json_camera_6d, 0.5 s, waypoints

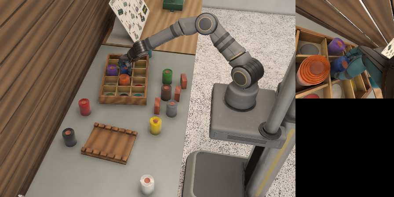R -115 -149 1563, -2 70 72, -68 -54 50, 49, tips 12 7 104, 18 69 106, 3 68 106. Base. Camera 1878, 0 -70 -71
{"arm": {"position": [-0.115, -0.149, 1.563], "rotation": [-0.736, 0.474, -0.483, -0.676, -0.539, 0.502], "gripper": 0.049, "thumb": [0.012, 0.007, 0.104], "index": [0.018, 0.069, 0.106], "middle": [0.003, 0.068, 0.106]}, "base": [0.000, 0.000, 0.000]}

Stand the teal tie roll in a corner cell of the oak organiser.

{"arm": {"position": [-0.115, -0.150, 1.563], "rotation": [-0.736, 0.474, -0.483, -0.676, -0.539, 0.502], "gripper": 0.064, "thumb": [0.012, 0.001, 0.104], "index": [0.018, 0.078, 0.106], "middle": [0.003, 0.078, 0.106]}, "base": [0.000, 0.000, 0.000]}
